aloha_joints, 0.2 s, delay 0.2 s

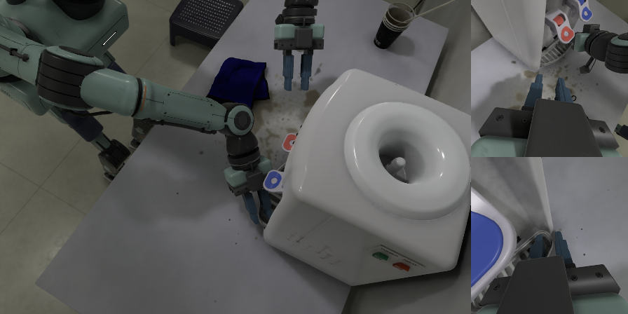R joints -5 65 20 59 75 -59 -77, 631 -132 43, 62 -45 -64, -58 -81 0, 22. L joints -34 65 -88 73 -78 -84 77, 561 123 175, 42 -60 -68, -82 -57 0, 26. Torso joints 277. Camera 637 -353 794, -15 38 -91, 86 50 7
[-0.602, 1.132, -1.537, 1.267, -1.354, -1.472, 1.338, 0.28, -0.084, 1.142, 0.351, 1.038, 1.311, -1.028, -1.344, 0.24, 0.277]

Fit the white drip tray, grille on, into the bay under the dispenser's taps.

[-0.602, 1.132, -1.537, 1.267, -1.354, -1.471, 1.338, 0.28, -0.104, 1.065, 0.358, 1.163, 1.315, -1.076, -1.288, 0.24, 0.277]
